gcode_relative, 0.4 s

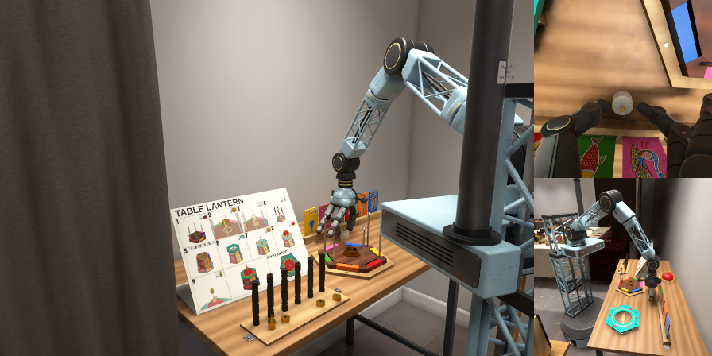R 777 8 841, 0 0 -100, -42 91 0, 49, tips 0 -37 176, 30 125 156, 0 35 178, -30 123 158. Base. Camera -551 699 1377, 94 -26 -21, -27 -96 -2

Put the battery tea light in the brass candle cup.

G91 G1 X-0.2 Y0.0 Z-4.3 A0.0 B0.0 C0.0 S19.7
M100 (thumb) 0.0 4.8 0.0
M100 (index) 0.0 -3.2 2.1
M100 (middle) 0.0 -6.5 0.0
M100 (ring) 0.0 -1.6 1.4
